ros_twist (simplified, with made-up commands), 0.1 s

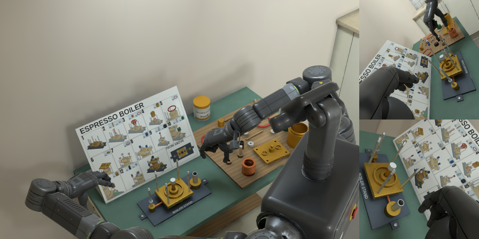R 400 -191 149, 1 -1 -100, 96 28 0, 41, tips 15 9 124, 15 85 125, 6 43 74, -10 40 66, -21 39 60. L 596 193 209, -4 -28 -96, 10 95 -28, 96, tips 15 12 123, 21 -106 124, 4 -106 125, -13 -107 122, -28 -104 102. Base. Camera -147 727 1281, 45 -60 -66, -83 -56 -6

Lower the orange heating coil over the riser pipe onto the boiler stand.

right_twist: {linear: {x: -0.126, y: -0.181, z: -0.086}, angular: {x: 0.01, y: 0.04, z: 0.85}}
right_gripper: {position: 0.041}
right_thumb: {thumb_x: 0.000, thumb_y: 0.000, thumb_z: 0.000}
right_index: {index_x: 0.000, index_y: 0.000, index_z: 0.000}
right_middle: {middle_x: 0.000, middle_y: 0.000, middle_z: 0.000}
right_ring: {ring_x: 0.000, ring_y: 0.000, ring_z: 0.000}
right_little: {little_x: 0.000, little_y: 0.000, little_z: 0.000}
left_twist: {linear: {x: 0.000, y: 0.000, z: 0.000}, angular: {x: 0.00, y: 0.00, z: 0.00}}
left_gripper: {position: 0.096}
left_thumb: {thumb_x: 0.000, thumb_y: 0.000, thumb_z: 0.000}
left_index: {index_x: 0.000, index_y: 0.000, index_z: 0.000}
left_middle: {middle_x: 0.000, middle_y: 0.000, middle_z: 0.000}
left_ring: {ring_x: 0.000, ring_y: 0.000, ring_z: 0.000}
left_little: {little_x: 0.000, little_y: 0.000, little_z: 0.000}
cmd_vel: {linear: {x: 0.000, y: 0.000}, angular: {z: 0.00}}
